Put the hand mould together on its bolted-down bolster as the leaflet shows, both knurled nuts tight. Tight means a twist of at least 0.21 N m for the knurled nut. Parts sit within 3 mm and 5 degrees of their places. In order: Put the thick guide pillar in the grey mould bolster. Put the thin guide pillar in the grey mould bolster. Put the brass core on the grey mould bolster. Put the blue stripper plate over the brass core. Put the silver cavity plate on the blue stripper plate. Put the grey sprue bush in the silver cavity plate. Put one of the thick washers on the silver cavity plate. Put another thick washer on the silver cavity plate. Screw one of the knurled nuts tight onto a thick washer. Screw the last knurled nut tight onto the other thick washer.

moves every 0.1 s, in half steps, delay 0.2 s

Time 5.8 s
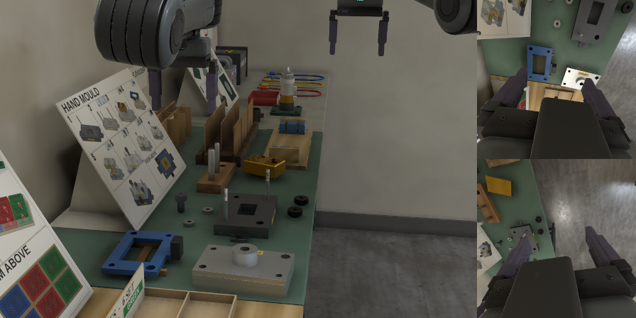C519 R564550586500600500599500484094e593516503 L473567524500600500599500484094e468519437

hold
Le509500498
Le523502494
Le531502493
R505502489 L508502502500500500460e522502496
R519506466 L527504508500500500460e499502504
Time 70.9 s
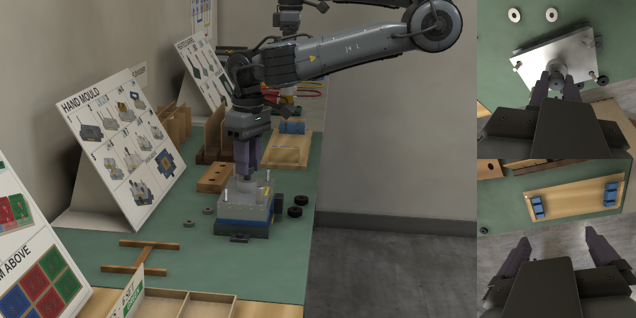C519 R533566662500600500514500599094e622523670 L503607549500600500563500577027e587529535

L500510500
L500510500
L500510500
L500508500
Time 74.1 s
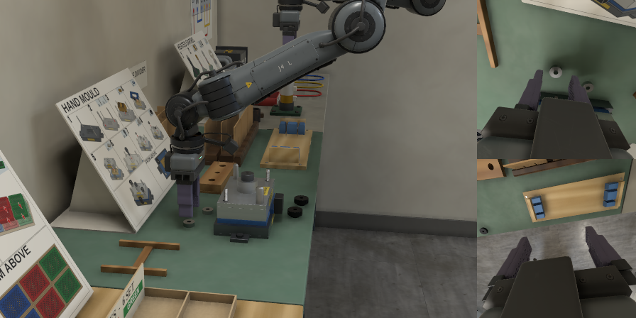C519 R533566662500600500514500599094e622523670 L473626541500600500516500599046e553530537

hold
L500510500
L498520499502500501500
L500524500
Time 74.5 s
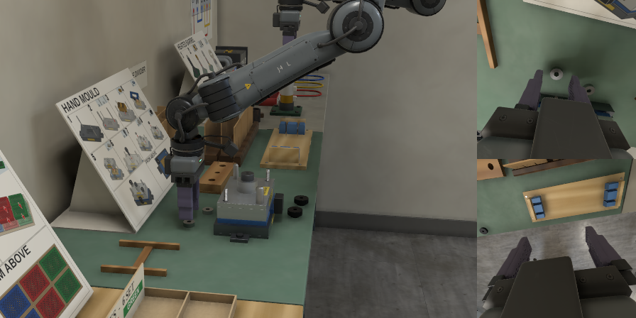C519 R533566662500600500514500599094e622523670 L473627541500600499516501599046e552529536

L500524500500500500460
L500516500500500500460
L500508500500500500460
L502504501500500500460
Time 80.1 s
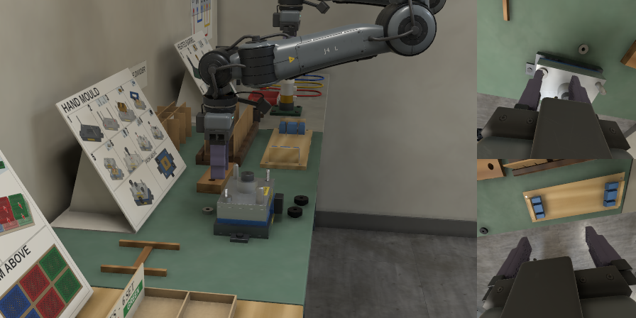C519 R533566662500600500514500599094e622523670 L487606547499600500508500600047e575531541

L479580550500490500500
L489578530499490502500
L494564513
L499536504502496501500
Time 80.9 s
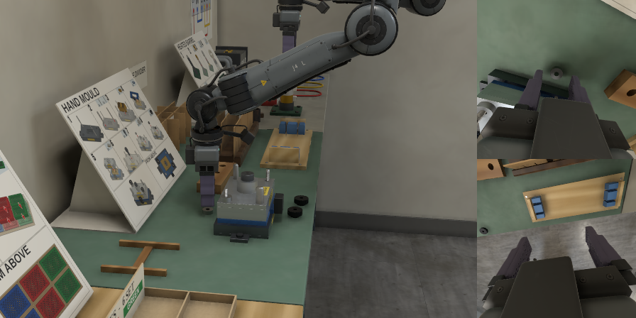C519 R533566662500600500514500599094e622523670 L482626558500600500498500600047e561531542

L500510500
L499522502
L499526502
L500524500499500502460
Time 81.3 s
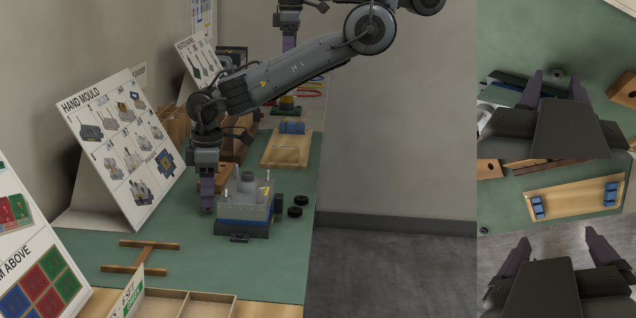C519 R533566662500600500514500599094e622523670 L482628558500600500499500600047e561531542

L500516500499500502460
L500508500500500500460
L500504500500500500460
L500502500500500500470
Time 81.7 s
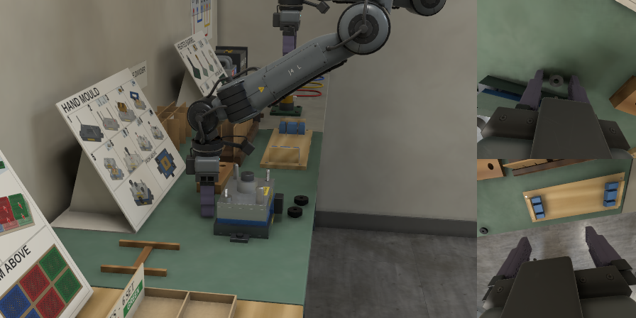C519 R533566662500600500514500599094e622523670 L482632558500600500499500600037e558531542

hold
hold
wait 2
L502474501
L504446501
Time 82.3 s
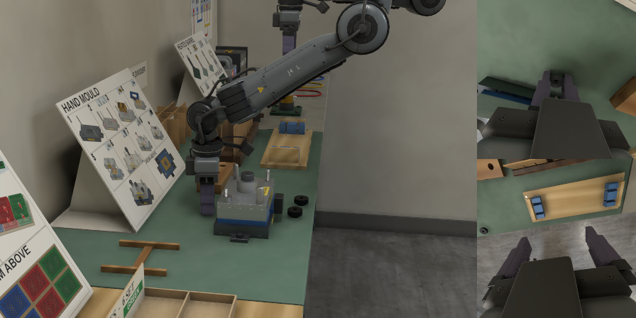C519 R533566662500600500514500599094e622523670 L482633558500600500499500600023e557531542

L508424500
L516412503
L529410507
L545418509
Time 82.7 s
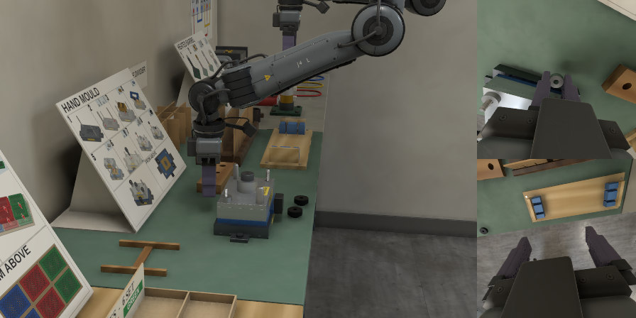C519 R533566662500600500514500599094e622523670 L483620558499600500499500600023e564531541

L567440514
L584464519
L594488520
L592506519
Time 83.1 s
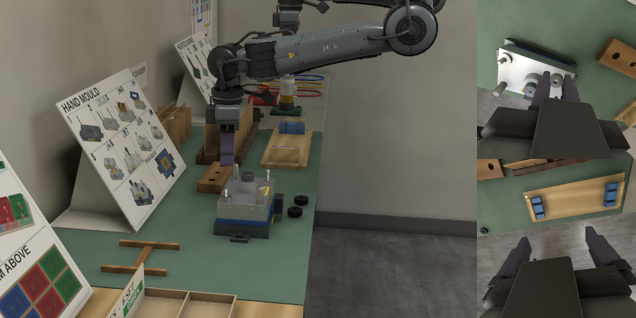C519 R533566662500600500514500599094e622523670 L495604561499600500499500600023e579531540

L573524516
L549532511
L525522506
hold
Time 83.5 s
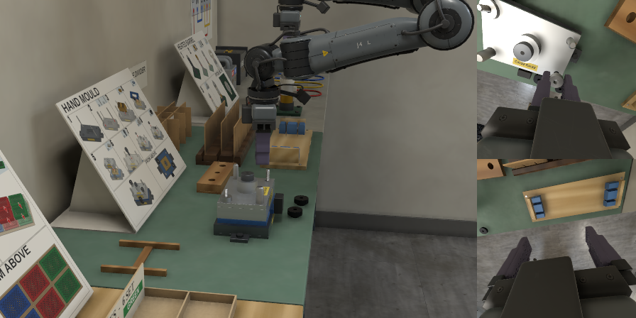C519 R533566662500600500514500599094e622523670 L513607564500600499499501600023e594527534

hold
hold
hold
L500502500
L498504499
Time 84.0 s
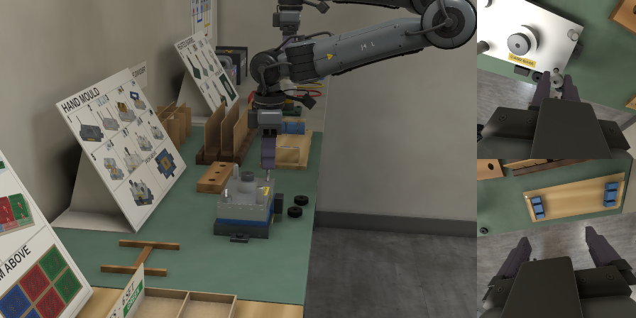C519 R533566662500600500514500599094e622523670 L515608565500600500499500600023e595526533

L498506499
L500508500
L500510500
L500512500
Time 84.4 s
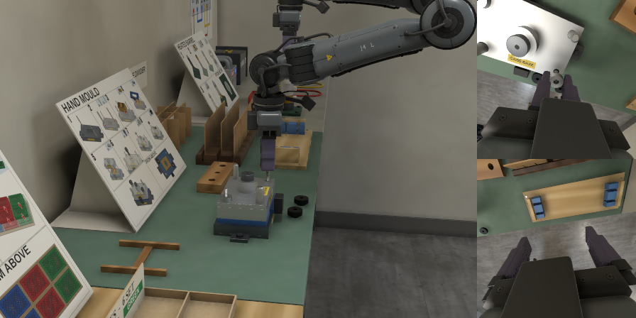C519 R533566662500600500514500599094e622523670 L514609564500600500499500600023e595526533

L500510500
L500510500
L500510500
L500510500
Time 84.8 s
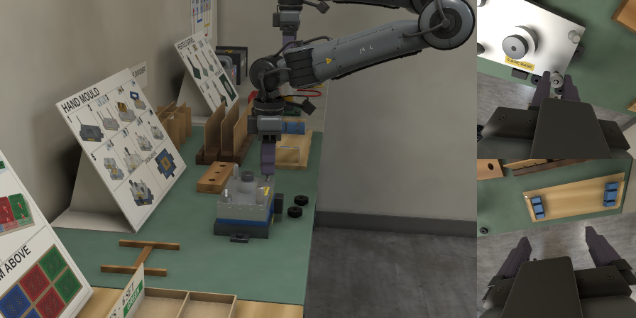C519 R533566662500600500514500599094e622523670 L515612565500600500499500600023e594527533

L501510498
L501510498
L500510500
L499510502
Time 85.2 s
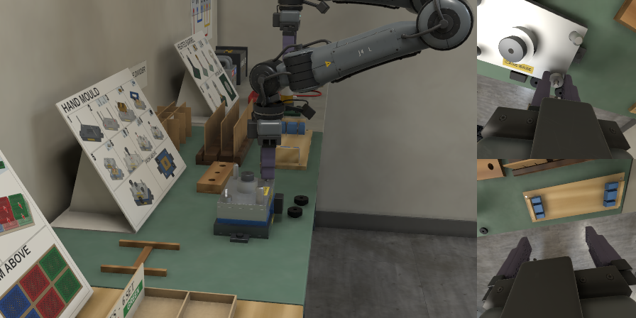C519 R533566662500600500514500599094e622523670 L515614564500600500499500600023e593527533

hold
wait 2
L501500498500500500515
hold
hold
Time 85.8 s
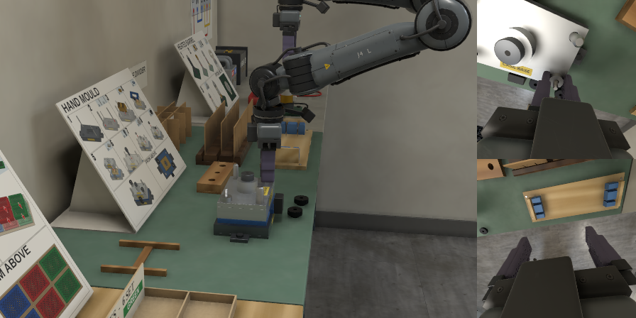C519 R533566662500600500514500599094e622523670 L515616565500600500499500600023e593527533

hold
hold
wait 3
L507478504500500500516
L519460508
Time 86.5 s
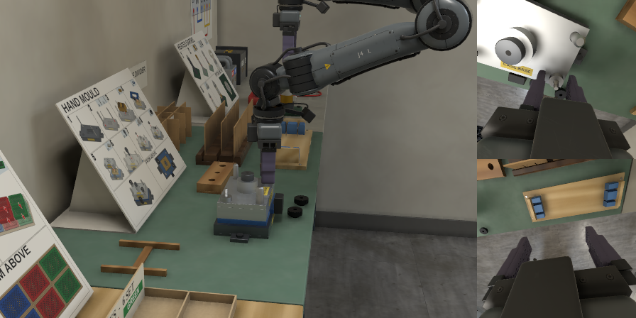C519 R533566662500600500514500599094e622523670 L515616564500600500499500600038e593527533

L545478516
L568510525
L575536527
L568552525e508490473
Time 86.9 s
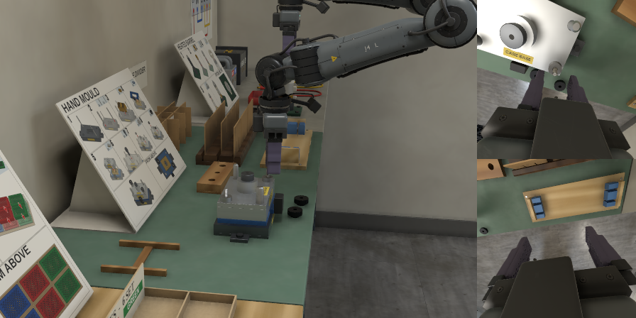C519 R533566662500600500514500599094e622523670 L522611567500600500499500600054e599524528

L545558516e497498491
L524552509e492504506
L509530505e495504509
Le499502504
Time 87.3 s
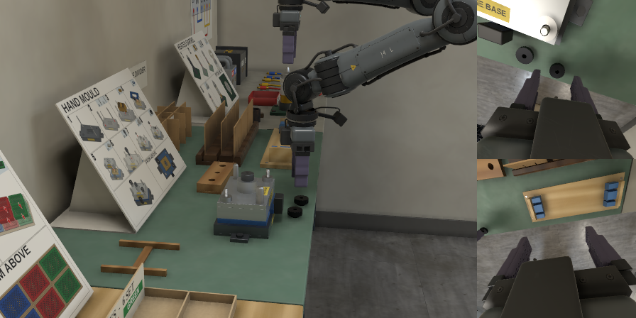C519 R533566662500600500514500599094e622523670 L534621571500600499499501600054e599523525

hold
L500500500
L500502500
L498514499
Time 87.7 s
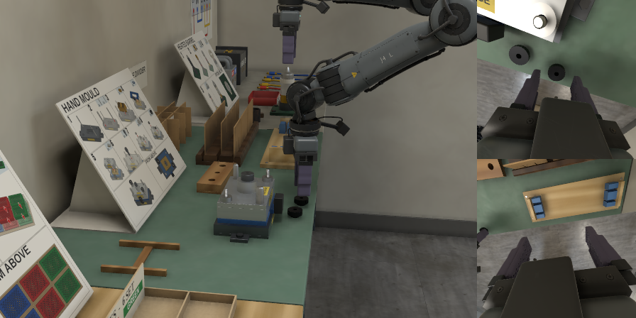C519 R533566662500600500514500599094e622523670 L535625571500600500499500600054e598524526

L498526499
L499530502
L500530500500500500460
L500520500502500501460
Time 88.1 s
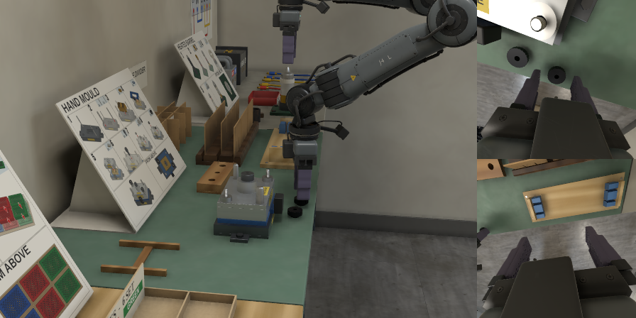C519 R533566662500600500514500599094e622523670 L535628571500600500499500600054e597525527

L500510500500500500460
hold
L498500499500500500500
L501500498500500500460
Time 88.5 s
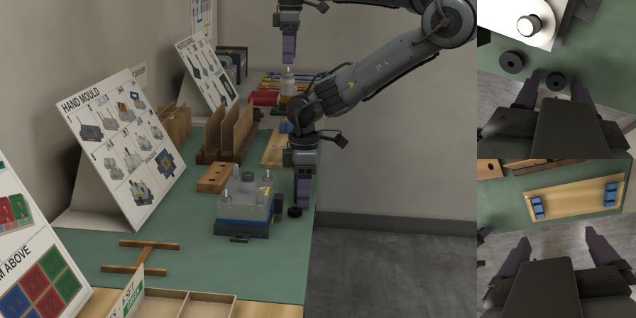C519 R533566662500600500514500599094e622523670 L535633571500600500499500600054e596526529

hold
L500500500
hold
hold
hold
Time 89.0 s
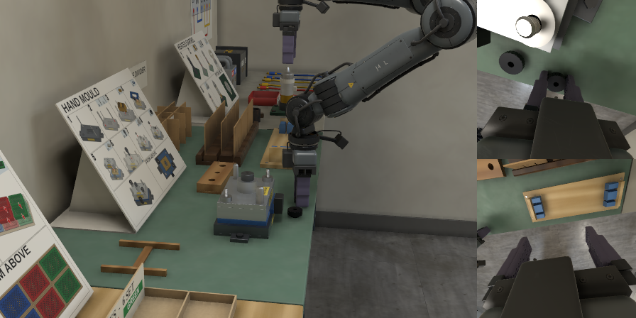C519 R533566662500600500514500599094e622523670 L535633571500600500499500600031e595526529

hold
L498478499500486500500
L494452498500470500500
L489434497500458500500
L477422493500450500500
L462422487500448500500
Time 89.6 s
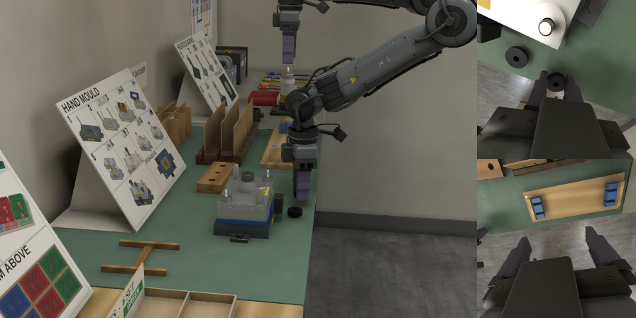C519 R533566662500600500514500599094e622523670 L534626571500600500484500599031e601524530

L451430481500448500500
L440440478498446499500
L434454478498448499500
L447486482500456500500
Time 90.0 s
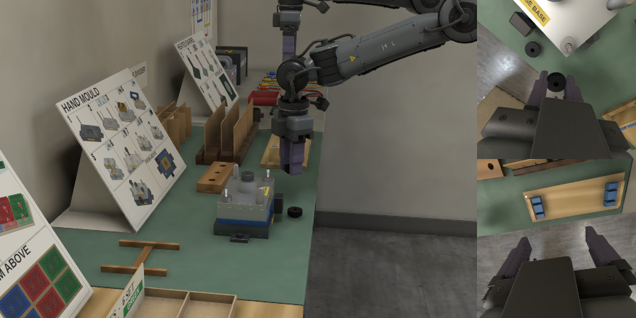C519 R533566662500600500514500599094e622523670 L525609568500600500446500584031e602524535

L468518488500466500500
L487522496500482500500
L494506498499494502500
L501500498
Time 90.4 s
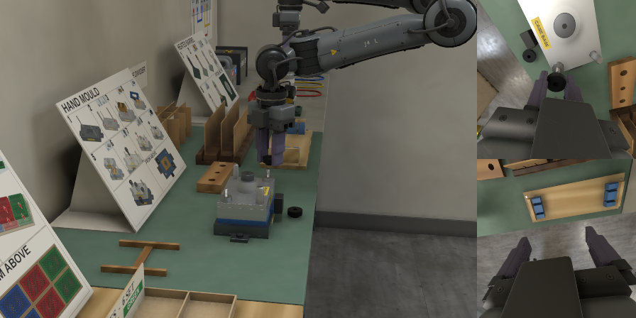C519 R533566662500600500514500599094e622523670 L515607565500600500424500565031e598526541

hold
hold
hold
hold
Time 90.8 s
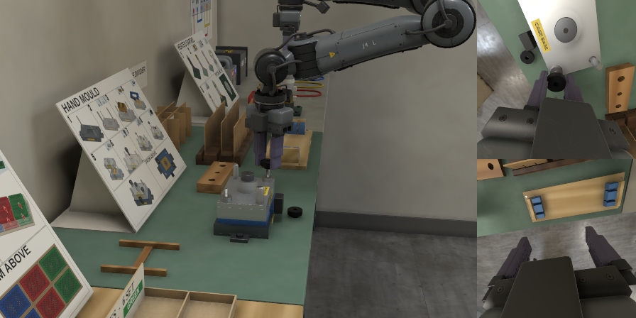C519 R533566662500600500514500599094e622523670 L515608564499600500422500563031e597526542

L500502500
L501506498
L500508500
L500510500
L500512500
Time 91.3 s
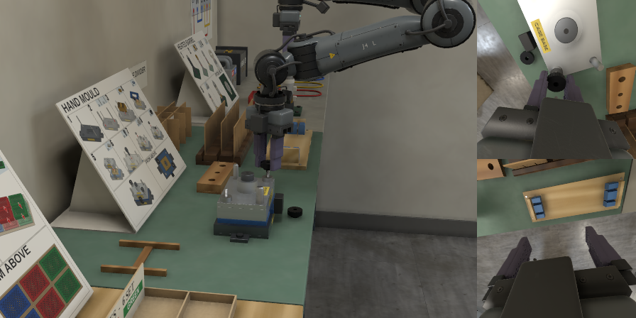C519 R533566662500600500514500599094e622523670 L515609564500600500422500563031e597526542

L500510500
L500510500
L500508500
hold
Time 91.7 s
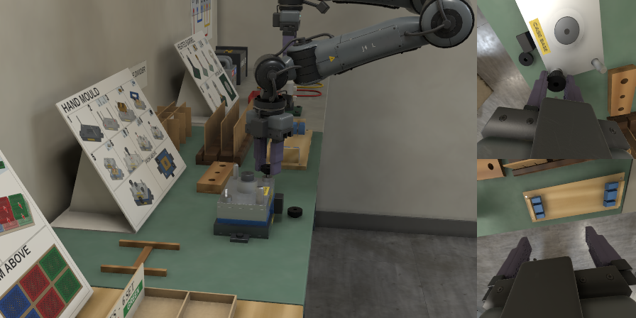C519 R533566662500600500514500599094e622523670 L515612564500600500423500563031e597527543

hold
L500502500500548500500
L500502500500598500500
L500502500500614500500
